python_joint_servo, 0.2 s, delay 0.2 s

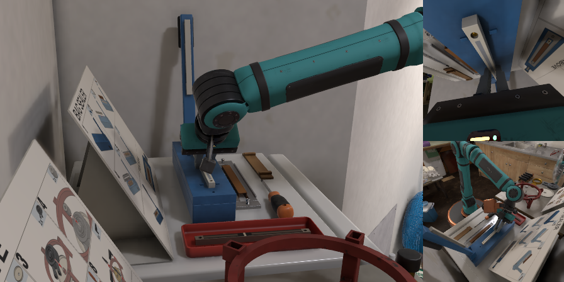R joints 15 6 101 -42 72 97, 667 -309 80, -9 -64 -77, 99 -15 0, 12. Camera 975 570 429, -33 -89 -31, -94 34 2
arm.servo_j([0.261, 0.109, 1.766, -0.733, 1.265, 1.693])
arm.gripper.move(0.012)

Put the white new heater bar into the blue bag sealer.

arm.servo_j([0.261, 0.110, 1.767, -0.732, 1.265, 1.692])
arm.gripper.move(0.024)
